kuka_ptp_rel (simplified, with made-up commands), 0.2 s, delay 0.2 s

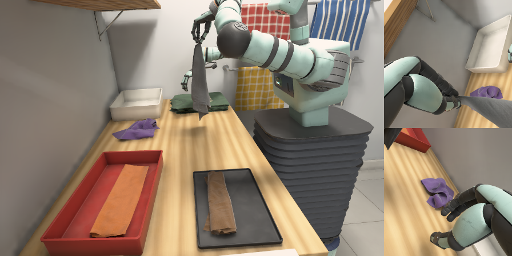R joints 43 88 -26 126 88 -57 44, 493 -251 947, 13 11 -99, 87 47 17, 28, tips 12 19 104, 18 60 105, 4 60 105. L joints 115 33 -44 104 108 -124 97, 452 -67 1194, 26 0 -96, -80 55 -22, 0, tips 11 -30 105, 15 -43 105, 4 -41 105. Torso joints 182. Base. Camera 527 884 1258, -3 -90 -43, -100 5 -5

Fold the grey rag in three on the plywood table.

R: PTP_REL {A1 -1.16, A2 -1.56, A3 0.74, A4 -1.91, A5 6.11, A6 2.55, A7 -11.38}
